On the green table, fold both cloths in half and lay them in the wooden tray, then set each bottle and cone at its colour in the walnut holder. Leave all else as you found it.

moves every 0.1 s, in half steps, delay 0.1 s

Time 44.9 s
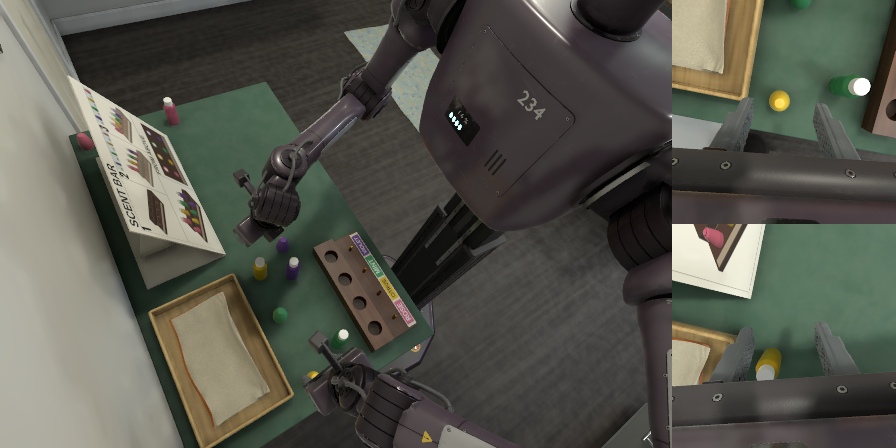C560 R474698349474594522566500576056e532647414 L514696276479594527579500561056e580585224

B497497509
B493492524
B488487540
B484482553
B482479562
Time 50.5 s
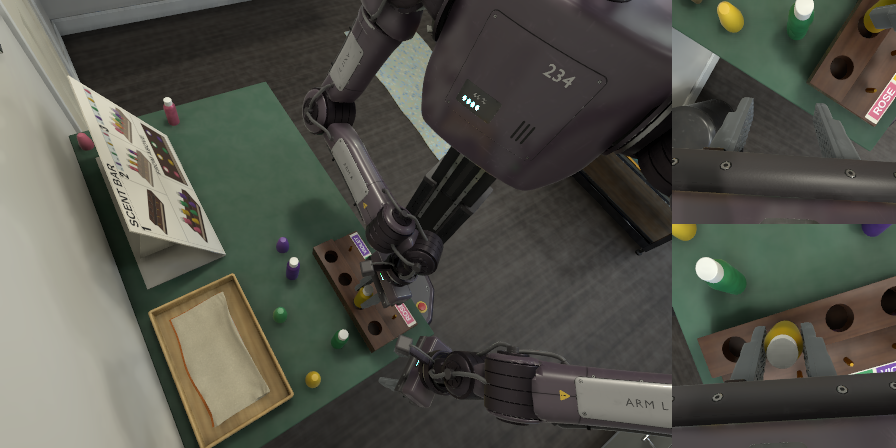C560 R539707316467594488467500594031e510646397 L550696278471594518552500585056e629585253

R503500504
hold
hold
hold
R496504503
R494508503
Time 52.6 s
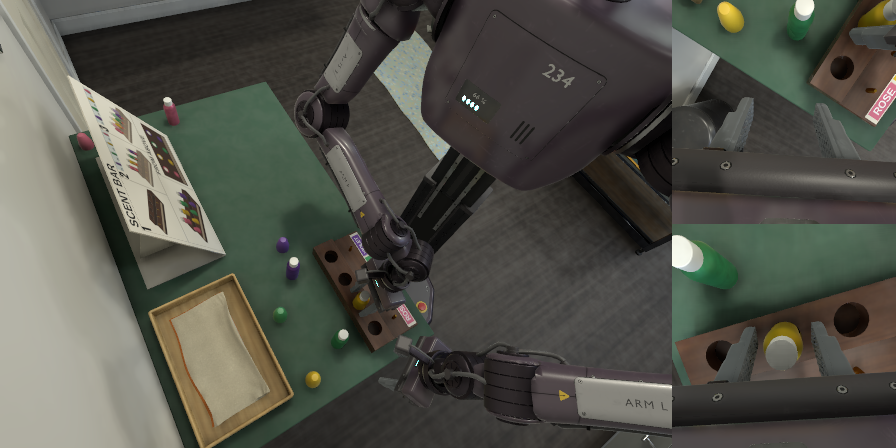C560 R538716316468594488467500594050e507645393 L550696278471594518552500585056e629585253

R512466508 L499498504
R520442511 L488498514
R521424515 L474500527
R502430522 L453504545
R473450529500502502506 L435510558500502500500
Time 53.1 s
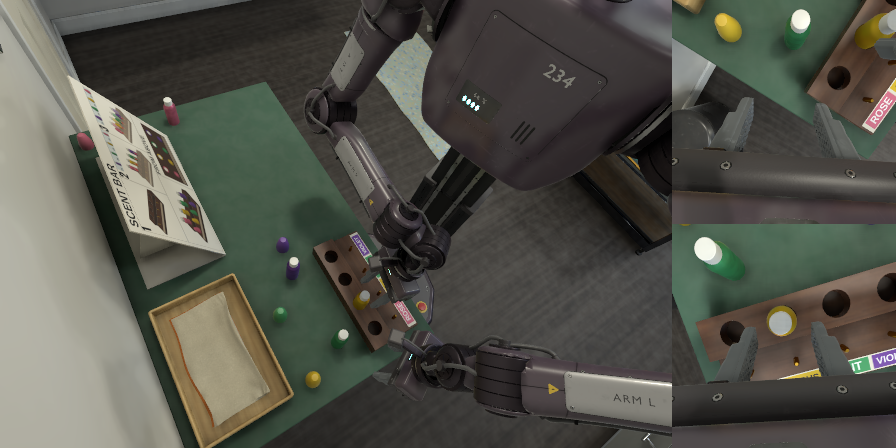C560 R543703319468594488466501594050e511647398 L546696281471594518552500585056e626586253

R437474537500506502500 L435520558e422524505
R412492544498506500500 L447528546
R403498549498506500500e480484570 L470520526
R405500549500508502500e489482567 L492506510
R410508544500508502500
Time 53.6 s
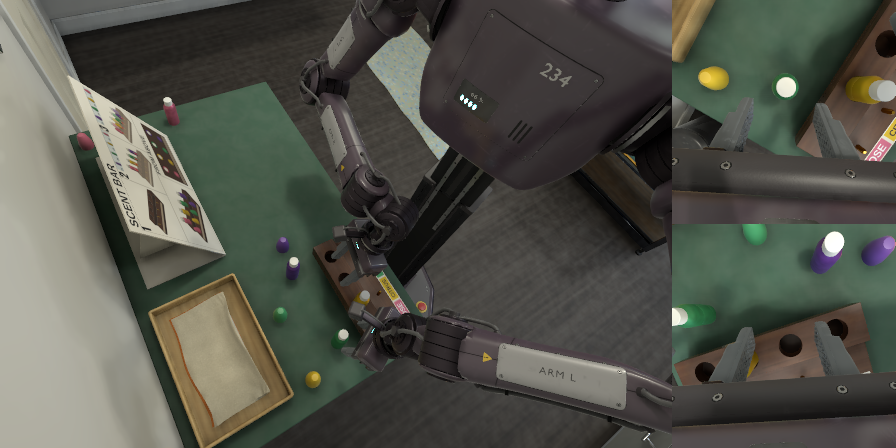C560 R522698330467594489471501596056e508644415 L532702292471594518553500585056e609593255

R415514537500506502500
R436516527
R460514515500502500500
R481506507
hold
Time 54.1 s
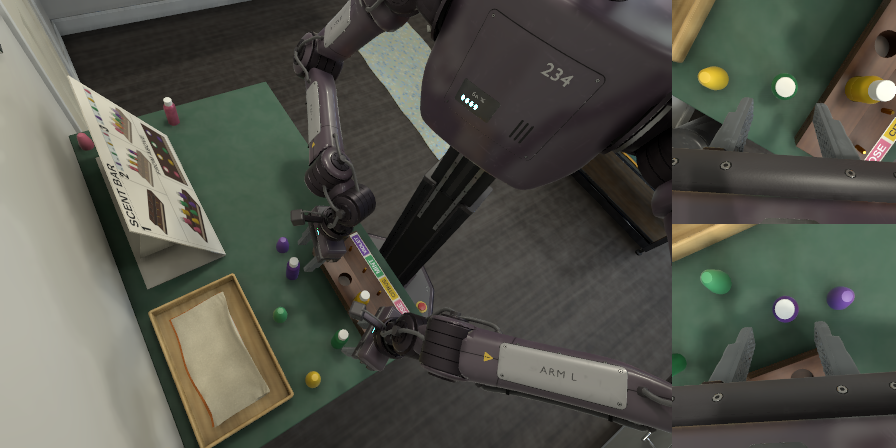C560 R504701337467594491475501597056e504639427 L532702292471594518553500585056e609593255

hold
hold
hold
R502500500
hold
hold
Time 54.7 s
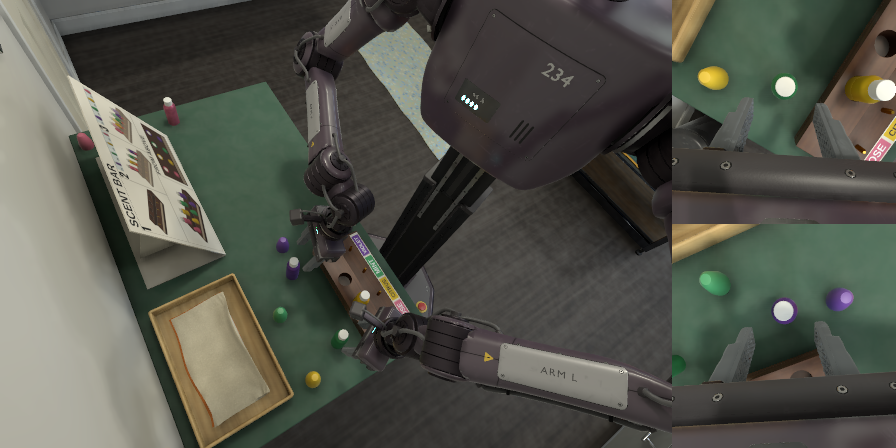C560 R504701337466594491475501597056e504639427 L532702292471594518553500585056e609593255

hold
R500508502
R494520501502502500500
R487538498
R483552497
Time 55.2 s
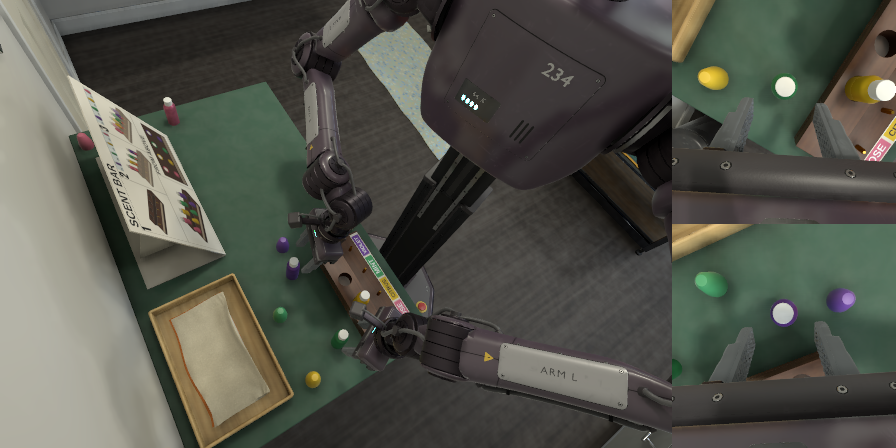C560 R503705337467594492476500597056e503639426 L533702292471594518553500585056e609593255

R479558498
R479556498498500498469
R486542498
R494526499
R498512500
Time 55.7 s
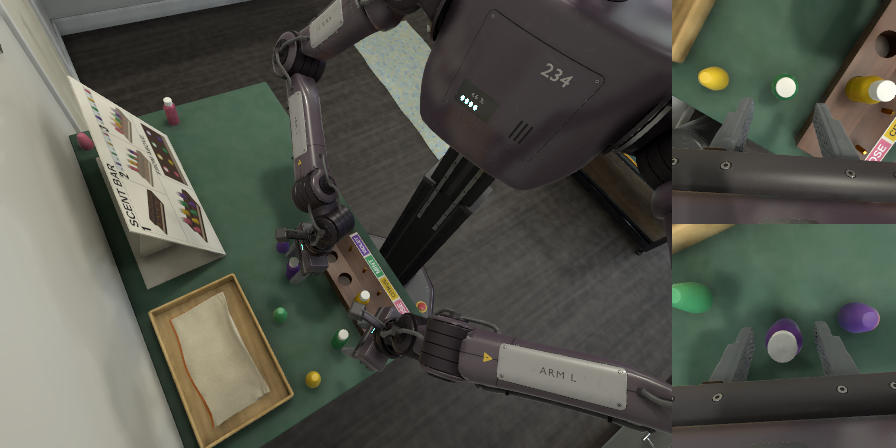C560 R498719336467594492476500597056e494635421 L532702292471594518553500585056e609593255

hold
R502500502
R502500502
hold
hold
R502484502500500500490
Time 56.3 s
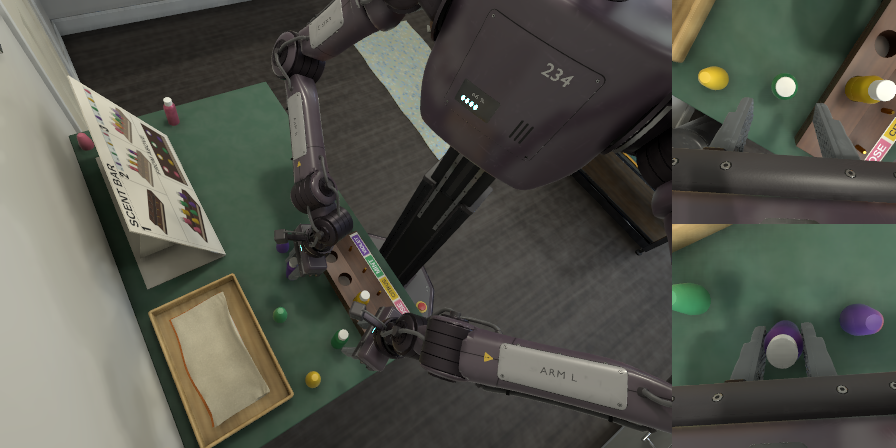C560 R498720336467594491476500597031e493635420 L532702292471594518553500585056e609593255

R502466502
R502442502
R509426503500498500500
R524438510500492502500
R544464521502484502500
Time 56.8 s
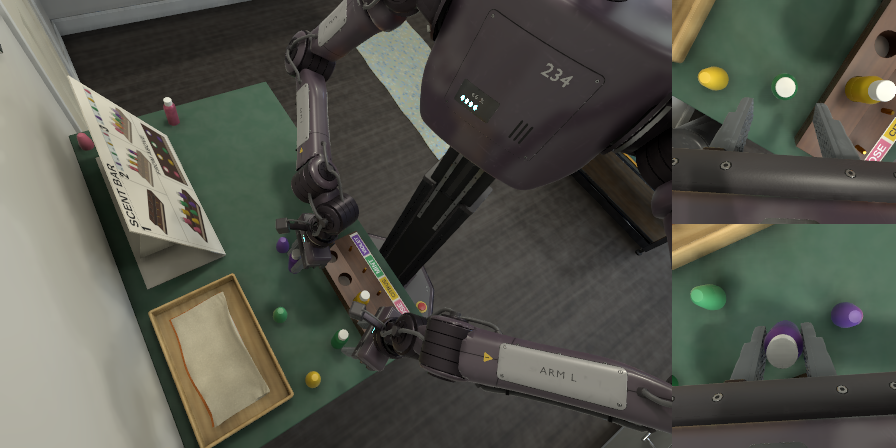C560 R499706336468594491475501597031e500638425 L532702292471594518553500585056e609593255

R568484529500474502500
R585498534500468500500
R579514533500472500500
R564526528500478500500e439470452
R536520518502486500500e465484463
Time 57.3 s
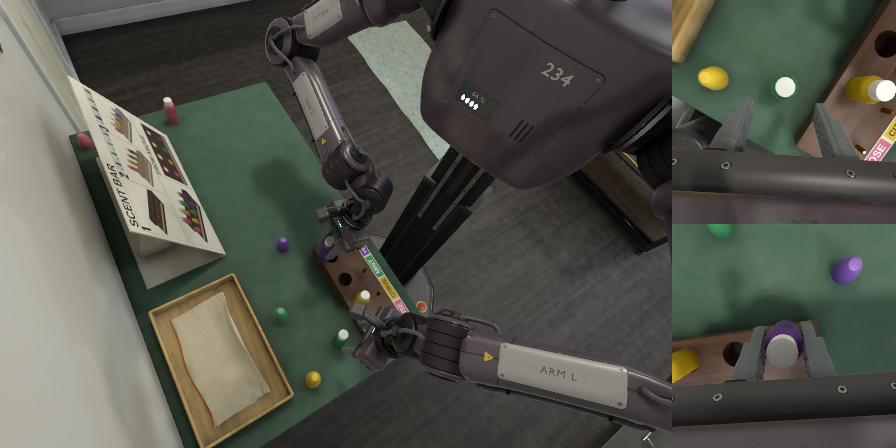C560 R518705344469594483452500588031e489631425 L532702292471594518553500585056e609593255

R516508507e494498489
Re502504500
R505500503
hold
hold
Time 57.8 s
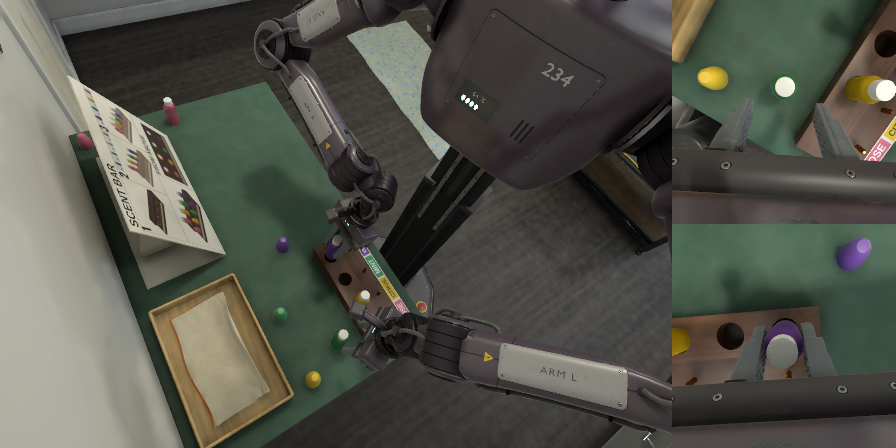C560 R521707345470594483448499586031e485628420 L533702292471594518553500585056e609593255

hold
hold
R500506502 L499508504
R500516502 L495520507
R500526500 L490538510
R502532500 L484552511
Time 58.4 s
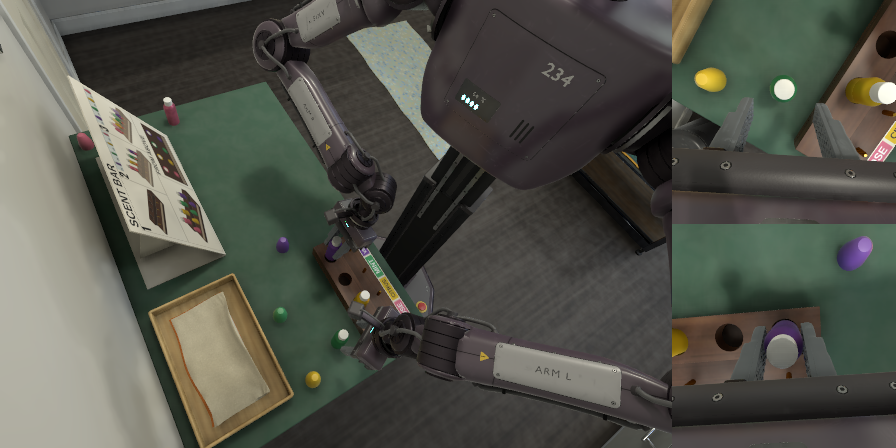C560 R521709345470594483449499586031e484628418 L532704293471594518553500585056e608594255

R500530500 L482558513
R500524502500498500519 L484554513500500502469
R502514502 L490542510
R502506502 L495526507
R502502502 L498512502
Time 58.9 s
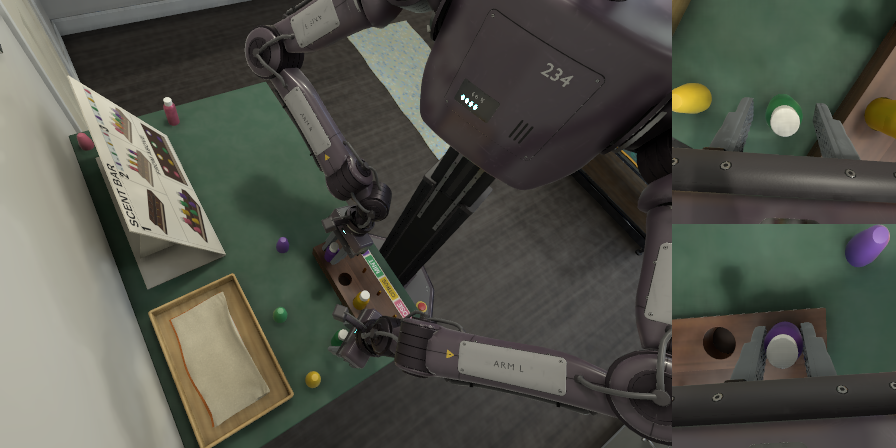C560 R521716345470594483448499585031e481627413 L527718296471594519553500585052e601604260

L500502502
hold
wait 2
L500500500500500500490
hold
hold
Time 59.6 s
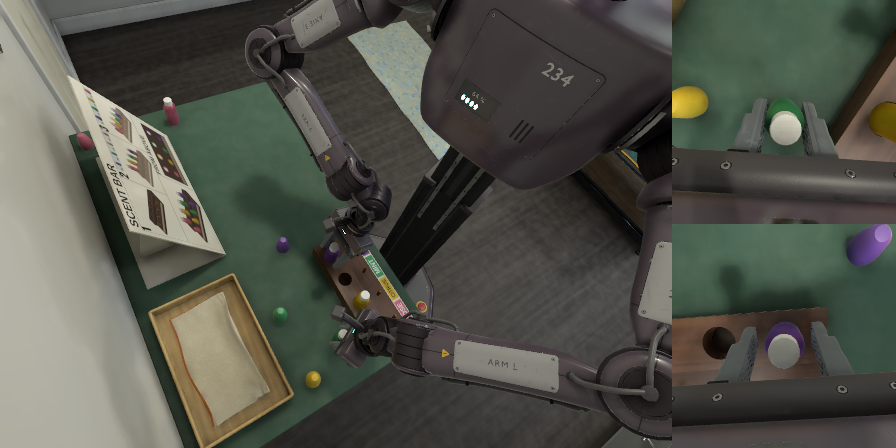C560 R521716345470594483448499585050e481627412 L527720296471594519553500585031e600605261

R505486505 L502484500e495486495
R512466508 L500466500
R520442513 L500442502
R524424520498502500500 L501426508500498500500
R504430532498506500500 L497438519500496500500
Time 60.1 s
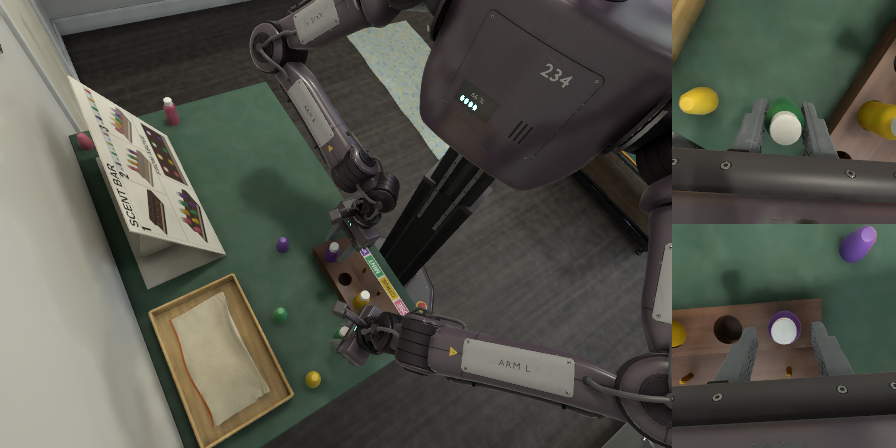C560 R524707347471594483448500585050e483628417 L526711296470594518552500585031e601601259

R479450542500508500500 L490462534500492500500
R449476558500512500500 L481484556500486498500
R426494568500516500500 L476496575500482498500e457520520
R417500571500518500500 L487500588498482500500e457526524
R419500573500520500500 L504500593498482500500e468532524
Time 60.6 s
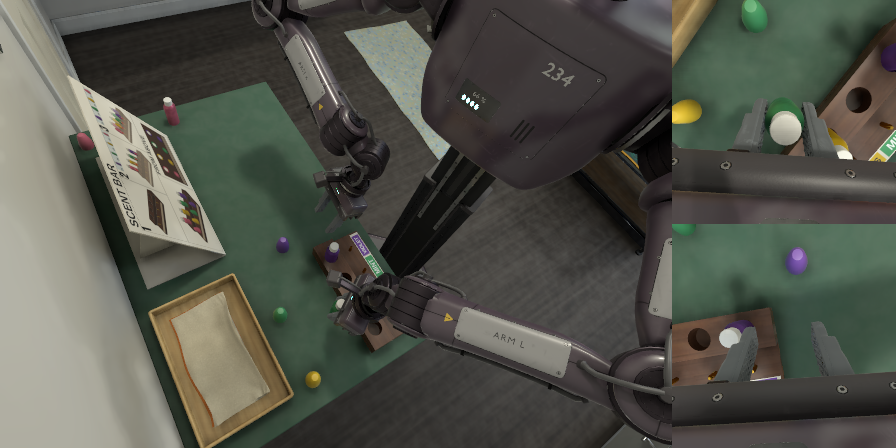C560 R512698361469594486458500591050e482617435 L522704310469594514542500591031e597600259

R423500572500518502500 L523502587500482502500e480534524
R424500574500518502500 L536504577500482502500e489534520
R421500573500518500500 L534514557500484500500e493534519
R421500571500518500500 L525520536500490500500e495528517
R419500571500518500500 L513514518
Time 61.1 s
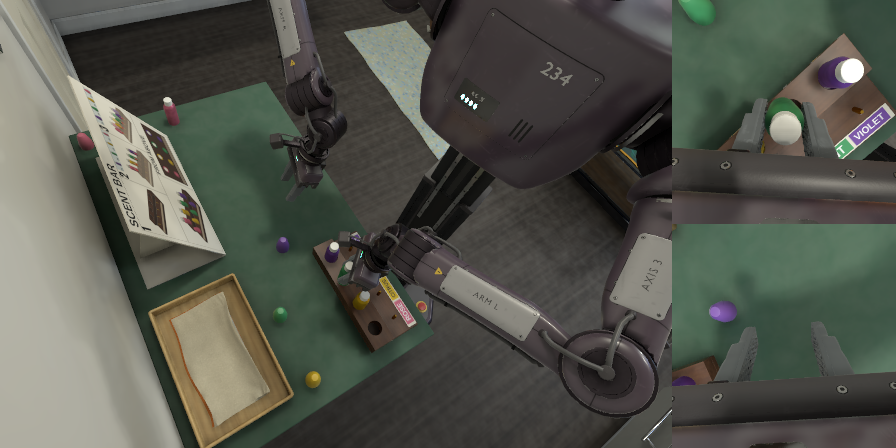C560 R489698381467594491475500597050e477591447 L528706331467594508527501596031e592609266

R419500571500518500500 L505506505500498500500
R421500573500518500500
R423498570500520502500
R421498573500520502500
R421498573500518500500
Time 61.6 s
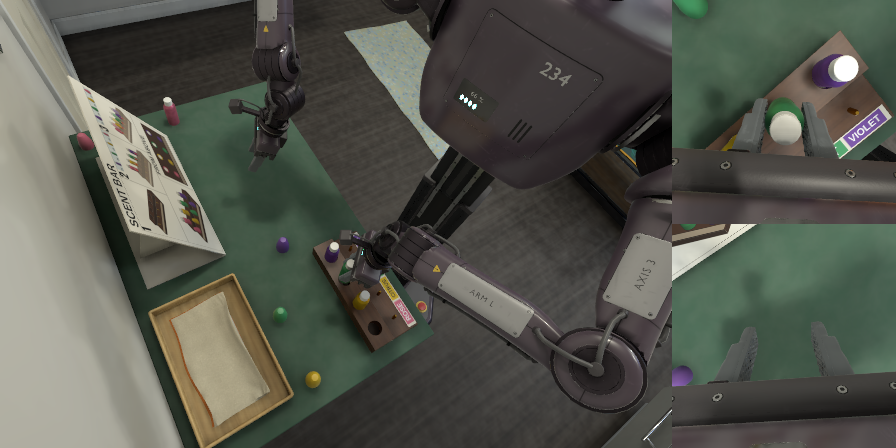C560 R466698401466594497493500600050e478572451 L529708332467594508525501597031e592612267

R421498571500518500500
R421500571500518500500
R421500571500518500500
R421498571500518500506
R423498570500518500500
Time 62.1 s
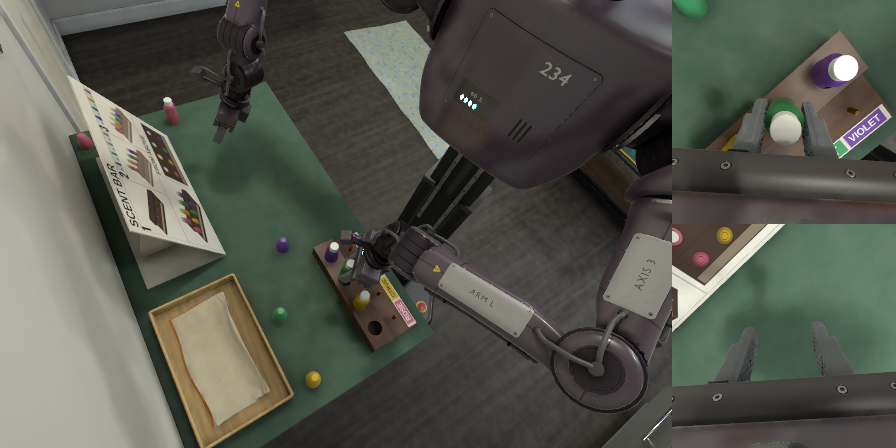C560 R443698421466594503510500599050e479564451 L529708332467594508525501597031e592611267

R423498572500518500500
R423498570500518502500
R421498571500518502500
R423504568500518500500
R428510563500516500500
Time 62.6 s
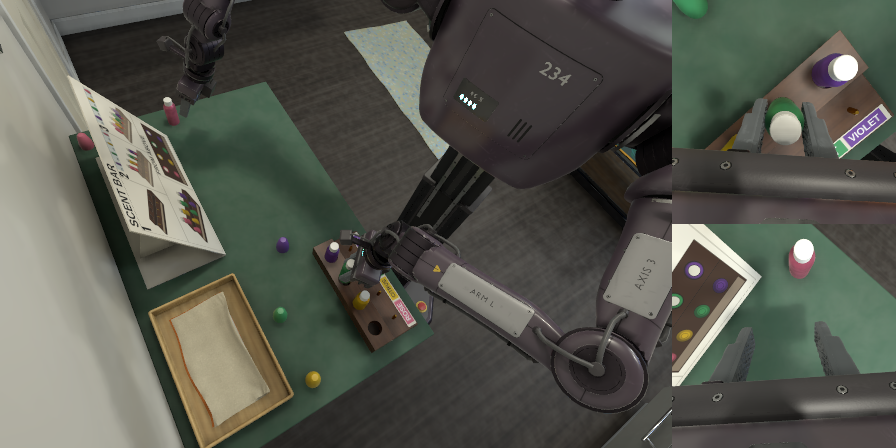C560 R420699441467594509527500596056e479567451 L529708332467594508525501597031e592611267

R445514546500512500500
R467514530502508502500
R486508515
hold
hold
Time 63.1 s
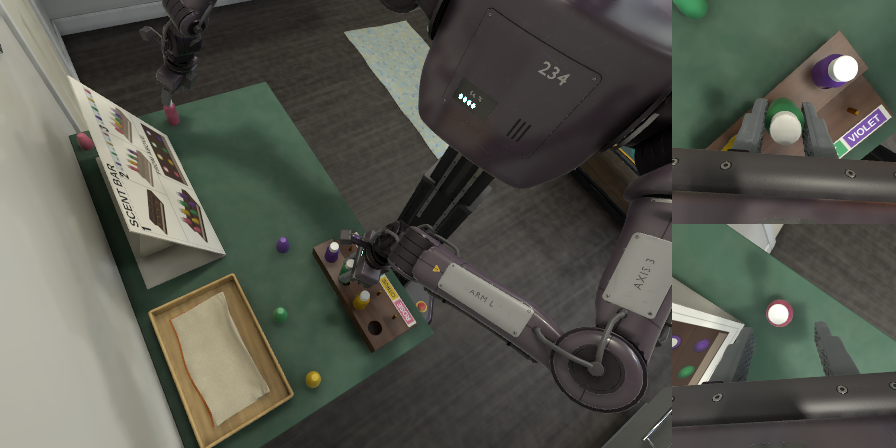C560 R409702450468594512535500594056e477576450 L529708332467594508525501597031e592611267

R504496499500500500500
hold
hold
hold
L504498499
L506500499
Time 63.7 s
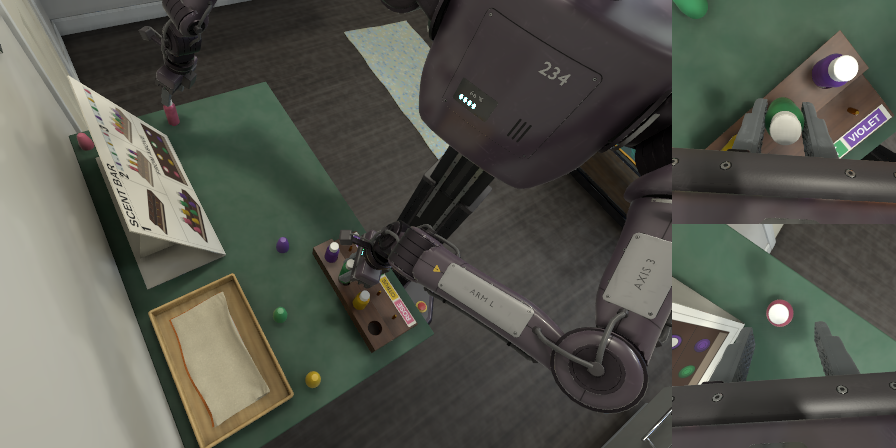C560 R409702450468594512535500594056e477576450 L529708332467594508525501597031e592611267

hold
hold
R502498502
hold
R502502498 L502502500
R497510496 L504512501502500502500
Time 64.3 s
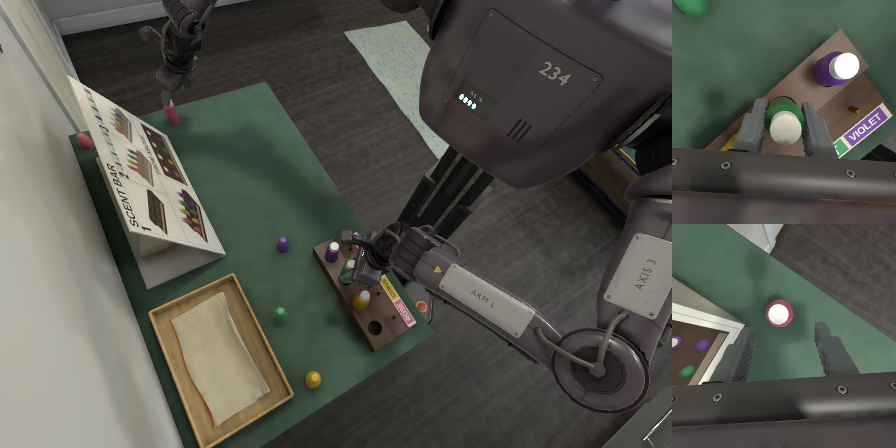C560 R409702450468594512535500594056e477576450 L529708332467594508525501597031e592611267

R491526497500498502500 L504522501503500504500
R486544502 L504530499
R483554507 L502530500500500502500
R483556507 L502522502
R487546504498500500469 L502514502500500500519
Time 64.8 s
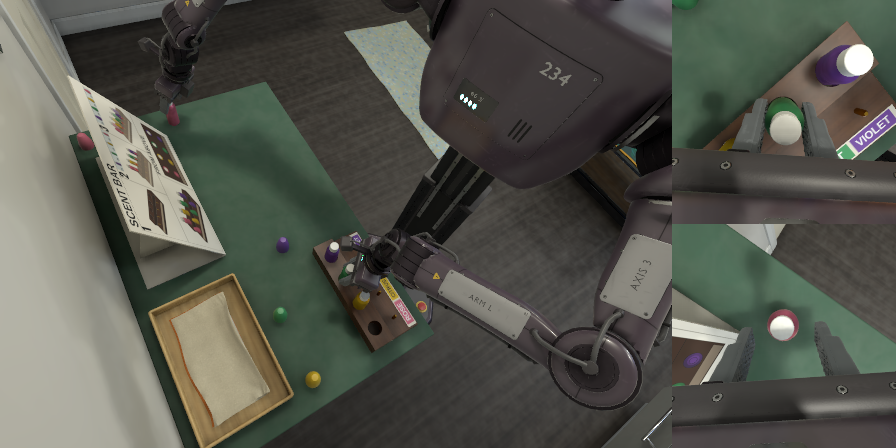C560 R405712450468594512534500594056e476588447 L530714332465593509525500597031e593614268

R492528503 L504508499
R498512502
hold
hold
R504498499 L502500502
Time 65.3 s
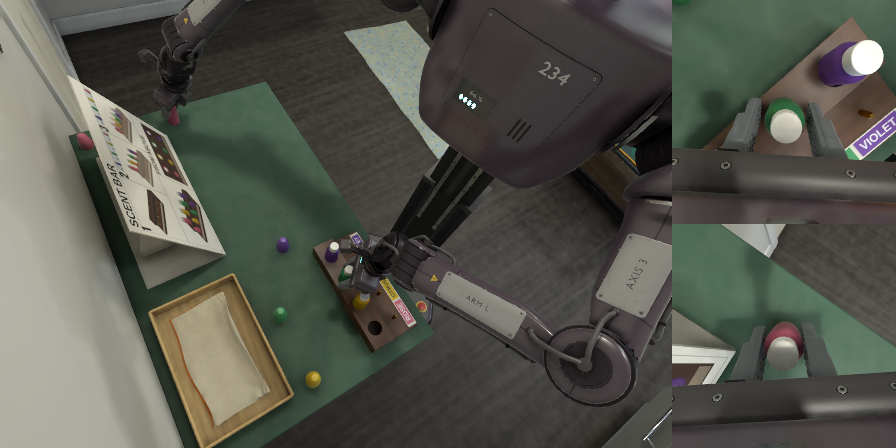C560 R403720451468594511534501594031e476597444 L530716332466593509525500597049e593615268

hold
hold
R504496499500500500490
hold
L502498500
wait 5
R504480501 L508486499e499490494
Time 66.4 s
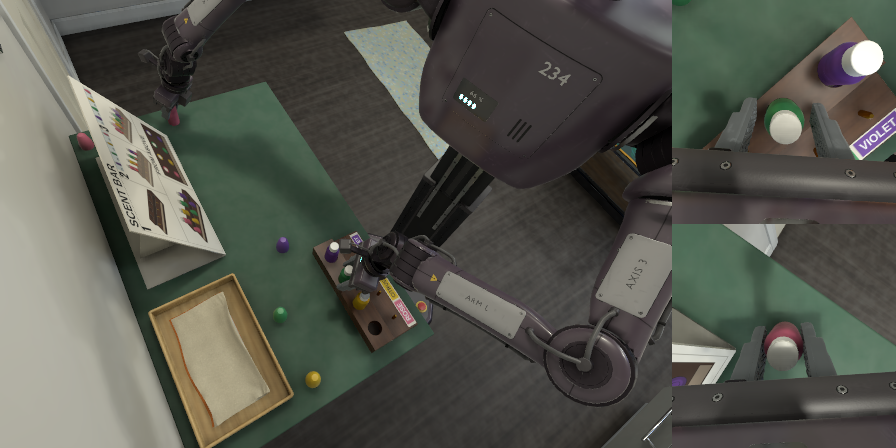C560 R403720451468594511534501594031e476597444 L530716332466593509525500597050e593615269

R504460499 L516466497e506482487
R504432499 L525440492e518470475
R510410496 L534422486e527462469
R522398484500494500500 L535426470500494500500e539462467
R537402465500488500500 L534442447500488500500e549460467
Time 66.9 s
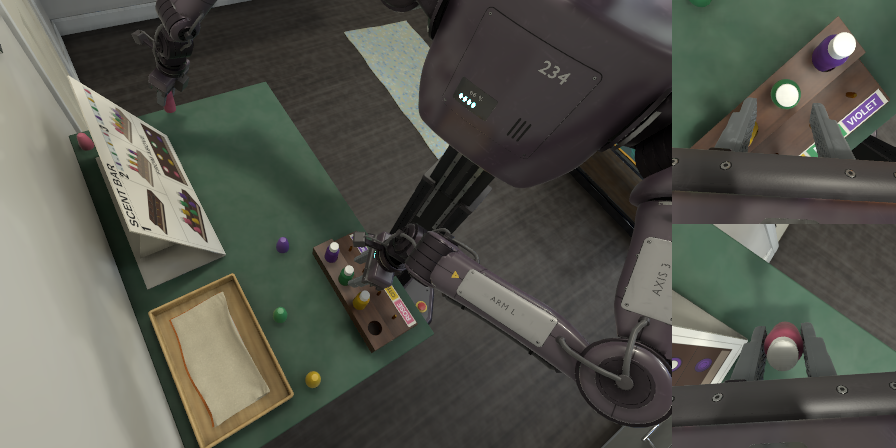C560 R404703450468594511534501594031e476583448 L535702329465593509525500597050e597609263

R554426446500480500500e519420517 L531466424500484500500e560460469
R567452430500474500500 L528486404500480500500e569464476
R576478422500472500500 L527498396500476498500e572468479
R576494422500472500500 L524500394500476500506e567470488
R576500422500472500500 L524500394500476500500
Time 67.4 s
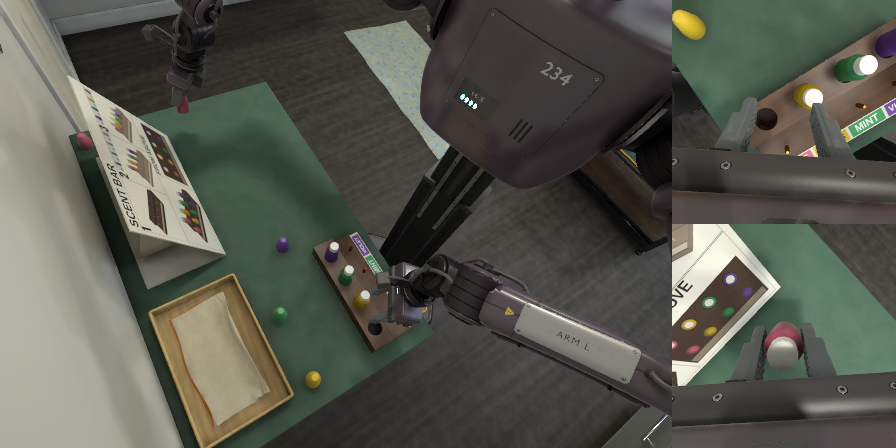C560 R420689433465594504513500599031e481562452 L543696305465594503506500600050e616598255

R578500422500472498500 L526500394500476500500
R578500422500472500500 L526500392500474500500
R577500420500472500500 L527500396500476498500
R577498420500470500500 L524500406500478498500e529480501
R575498420500470500500 L519498424498482500500e520482501
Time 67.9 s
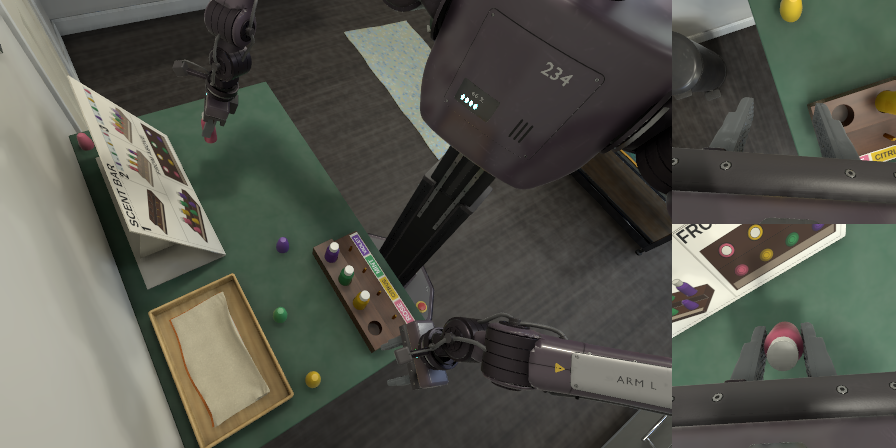C560 R441689410466594495485500599031e481560452 L549696276466594495483499599056e633592255

R575500420500472500500 L512498453498490500500
R578500422500472500500 L507500481500496500500
R578500424498472500500 L503500493500498500500
R578500424500472498500
R580500421500472498500
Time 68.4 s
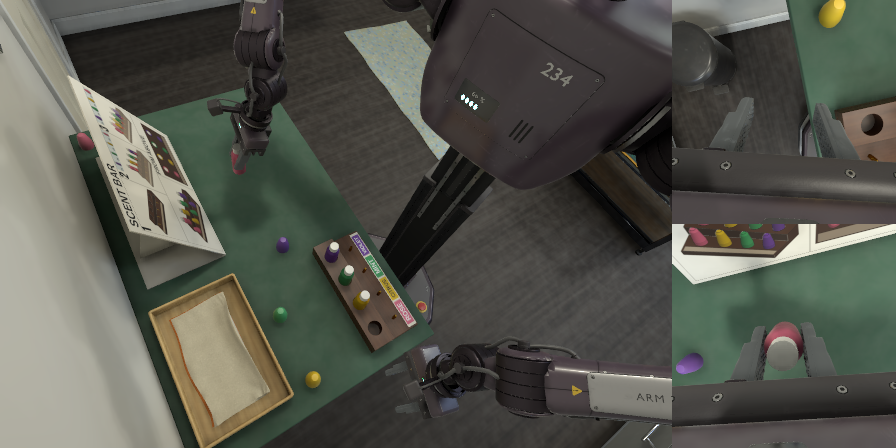C560 R462690388469594486459500591031e479566451 L551696267466594492476500597056e636589255

R577498420500472500500
R578500422500472500500
R578500422500472500500
R578498422500472500500
R580498423500470500500
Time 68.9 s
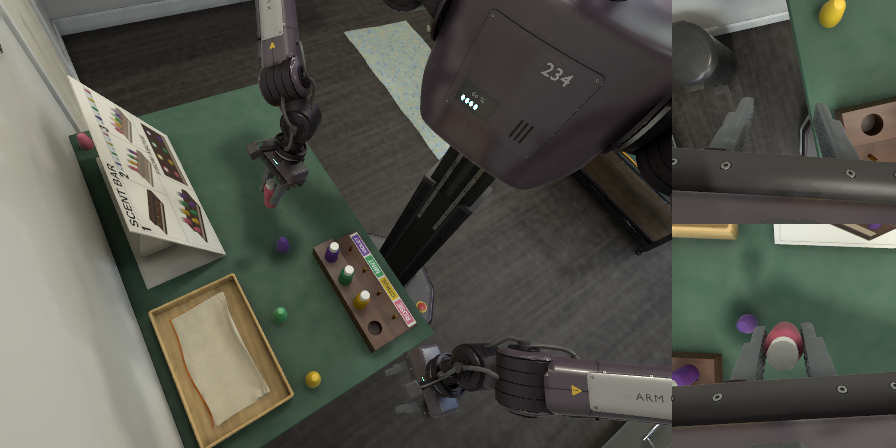C560 R483690366474594478436500577031e476585447 L551696267466594492476500597056e636589255

R578500424500472500500
R578500424500472500500
R578500424500472500500e507592424
R578500424500472500500e512588415
R578500424500472500500e521586409
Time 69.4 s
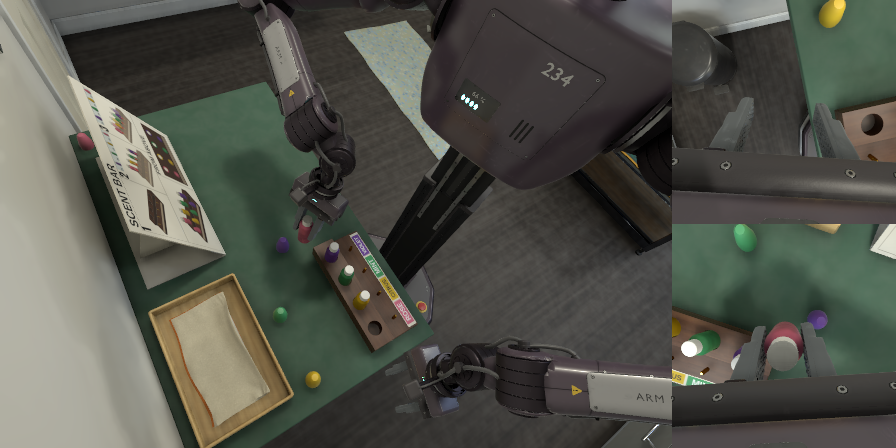C560 R505690344481594472417500556031e476611432 L551696267466594492476500597056e636589255

R580500423500472500500e530578405
R580500423500472500500e536568402
R580500423500472500500e540556402 L502498502
R580500425500472500500e540544404
R578498425500472500500
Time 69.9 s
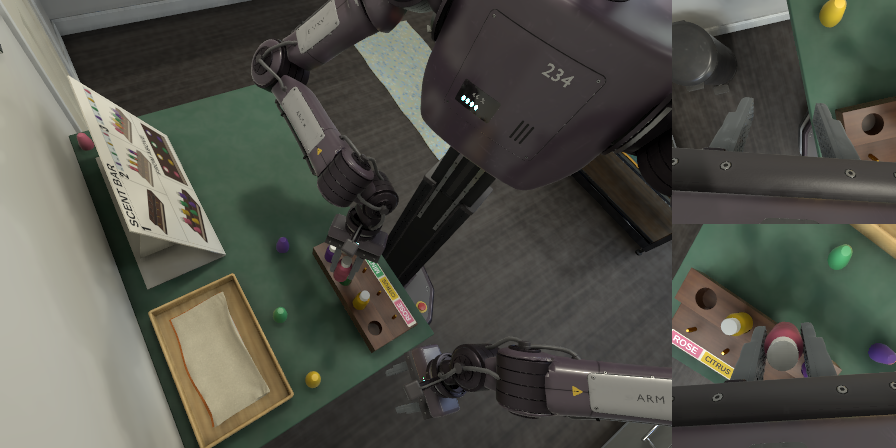C560 R526690322489594468405499531031e485631406 L551696267466594492476500597056e636589255

R578500425500470500500
R574506426500472498500
R565530440500478498500e516496438
R549552455498482498500e500486455
R526566477498490498500e490486475
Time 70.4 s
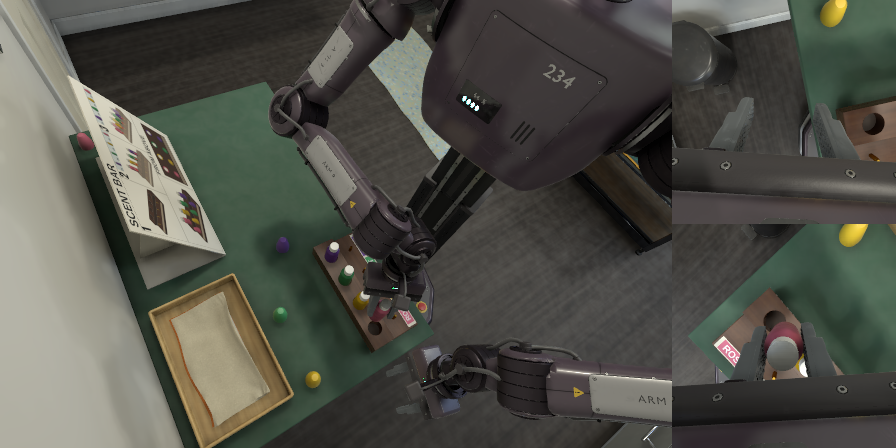C560 R546695302497594467400499507031e495636383 L552696266466594492476500597056e636589255

R507566495498496498500e488488490
R498546502
R497522505
hold
hold
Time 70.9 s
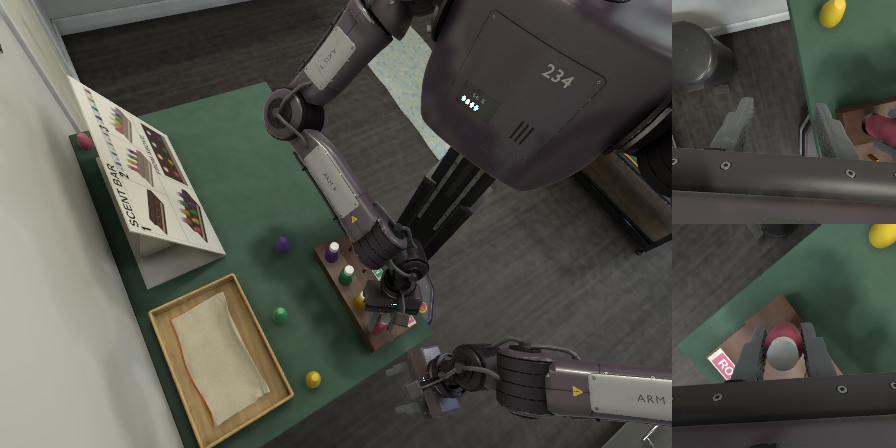C560 R548708300499594466400500503031e493634379 L551696267466594492476500597056e636589255

hold
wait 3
R499500504 L499498504
R497502507 L497498505
hold
hold
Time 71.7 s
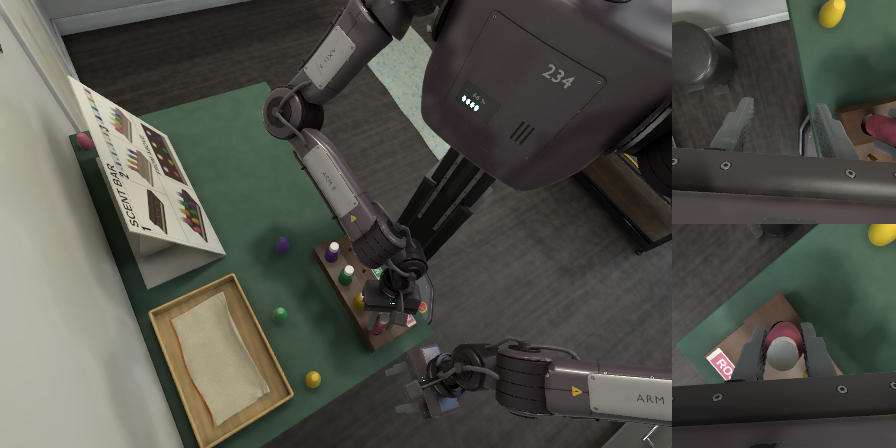C560 R548708300499594466400500504031e492634380 L551696267466594492476500597056e636589255

hold
R502506502
R504516501
R503524504 L501498504
R501526504
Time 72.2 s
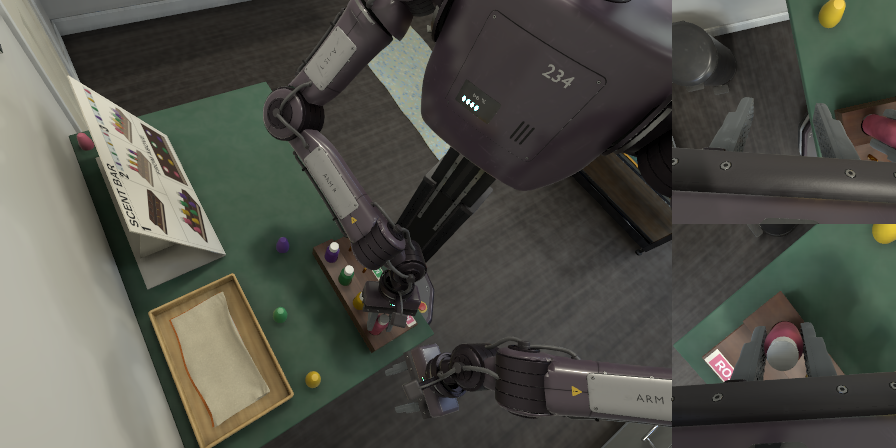C560 R549711300499594466400500504031e493634379 L551696267466594492476500597056e636589255

R500524502
R500518502
R500510502
R500504502
hold
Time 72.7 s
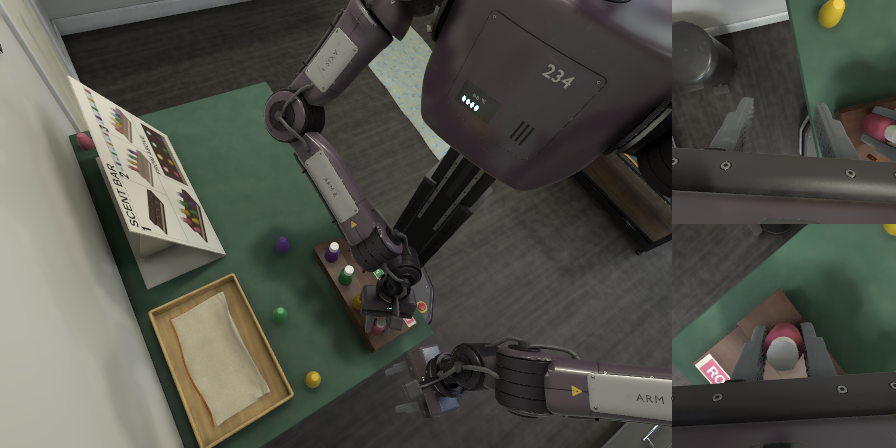C560 R549716300499594466400500504031e493634379 L551696267466594492476500597056e636589255

R501500504
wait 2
R501498504500500500519
hold
R500496502
hold
R500494502
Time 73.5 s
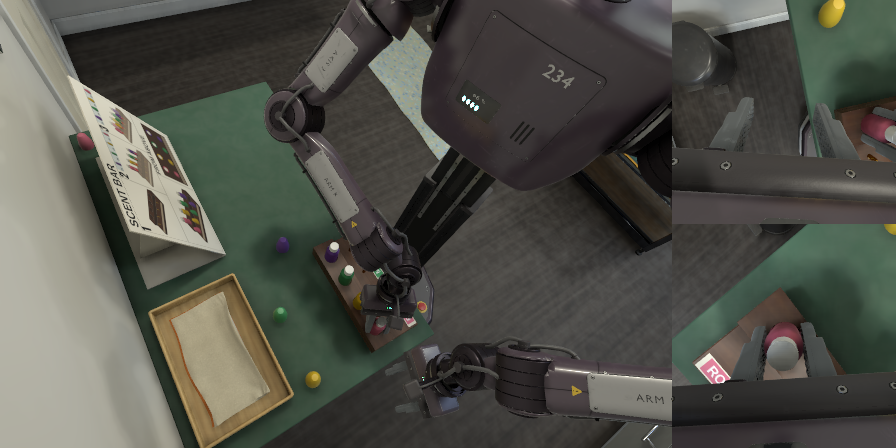C560 R549716301498594466400500504032e493634379 L551696267466594492476500597056e636589255

R500494502
R498496502
R499496504 L498498502
R499484508 L485498507500502500500
R500468514e495496505 L466500512500506500500
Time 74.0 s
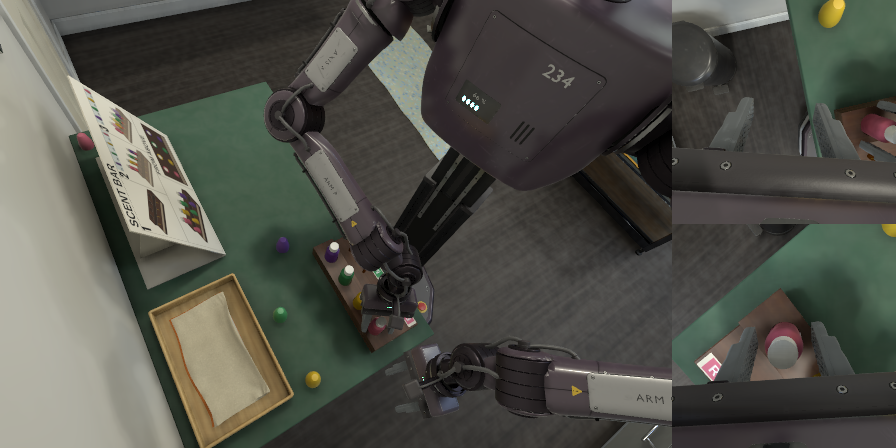C560 R549715301499594466400500504050e493634379 L551696267466594492476500597056e636589255

R500448522e492498514 L435510521500514500500
R494434525e496504521 L407522528498518500500
R484446525500504500500 L402538529498518498500
R467468522500510500500 L409550524500516498500
R441486520500516500500 L424554517500512500500
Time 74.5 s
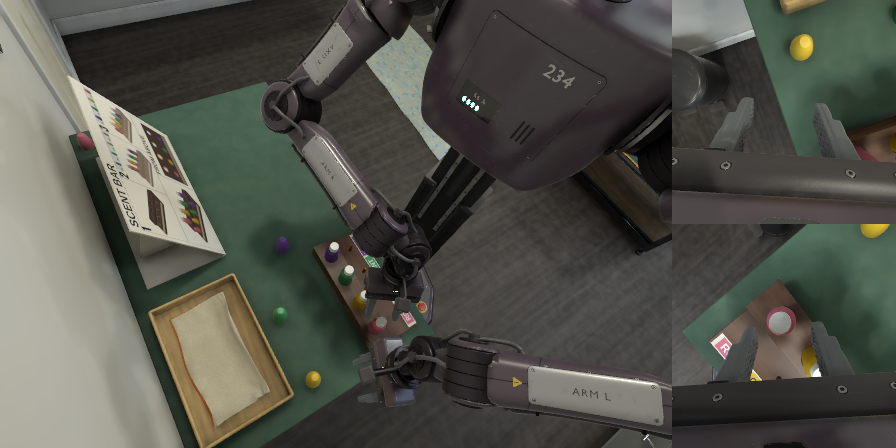C560 R547702306498594466400500505050e491634384 L532701272466594496488500599056e616595254

R414496521500524500506 L444550514500508502500
R401498523500528502500e465478547 L469530509e458518515
R395500524500530502500e465474545 L490510504498502500500
R392502521500530500500e467472544 L500500500
R394510518500528500500
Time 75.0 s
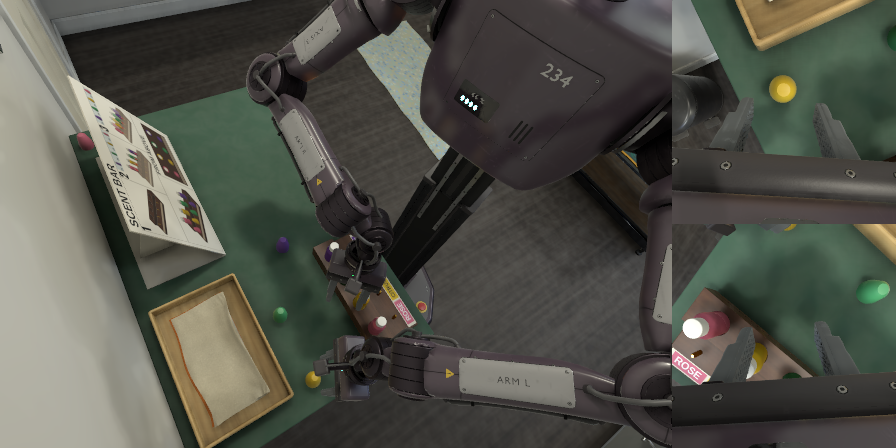C560 R524700311490594467404499527056e483630397 L518712275466594498495500600056e601602259

R398530512500526500500
R408546506500524500500
R433548499500516500500
R459538497498510502500
R483520497
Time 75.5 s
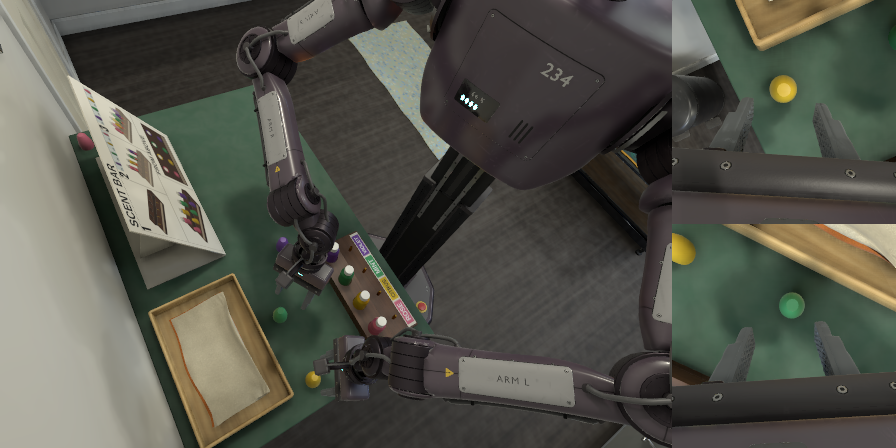C560 R498709314484594471412500548056e479625405 L519712275466594498495500600056e601602259

hold
hold
hold
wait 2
R502498500 L502498500
R504498497 L504500499
